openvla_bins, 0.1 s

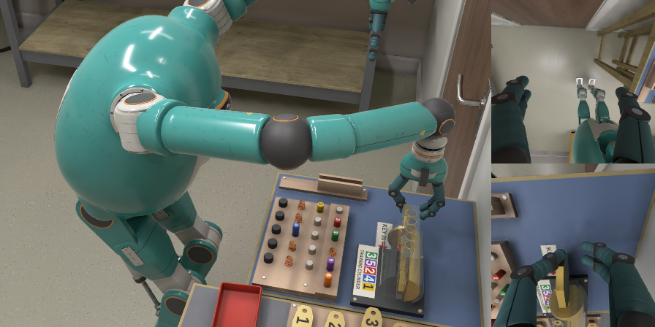R 351 93 1333, 0 77 64, 98 14 -17, 22, tips 0 -20 145, 12 19 147, -12 19 146. L 312 -300 1542, 0 76 65, -22 63 -74, 126, tips 0 75 145, 12 -74 147, -12 -74 147. Base. Camera 974, 0 -76 -65

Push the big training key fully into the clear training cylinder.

128 129 127 128 128 128 45 128 128 128 128 128 128 128 128 128 128 128 128 128 128 128 255 128 128 128 128 128 128 128 128 128 128 128 128
